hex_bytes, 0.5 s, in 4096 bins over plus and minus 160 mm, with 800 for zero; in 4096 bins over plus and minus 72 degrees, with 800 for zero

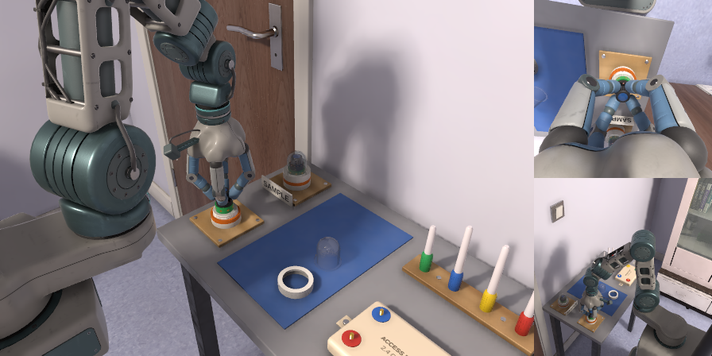R -108 517 715, 0 100 0, -2 0 100, 18, tips 0 -19 157, 18 0 157, 0 19 157, -19 0 157. Camera 591, -2 56 83, 100 4 0

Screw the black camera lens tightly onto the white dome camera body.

8008008008057FFE9FFA8800800800800800800800800800800800800
